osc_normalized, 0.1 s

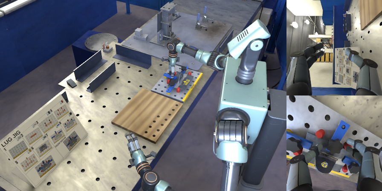R 469 -601 68, 1 1 -100, 29 -96 -1, 61, tips 0 -39 145, 12 39 146, -12 38 146. L 500 199 256, 65 -76 2, 5 2 -100, 55, tips 0 37 145, 12 -35 146, -12 -35 146. Base. Camera 168 953 1283, 24 -70 -67, -96 -29 -3

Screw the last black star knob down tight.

[0.006, -0.003, 0.004, 0.000, 0.000, 0.000, 0.02, 0.000, 0.000, 0.000, 0.000, 0.000, 0.000, 0.000, 0.000, 0.000, 0.000, 0.000, 0.000, 0.000, 0.000, 0.000, 0.12, 0.000, 0.000, 0.000, 0.000, 0.000, 0.000, 0.000, 0.000, 0.000, 0.000, 0.000, 0.000]
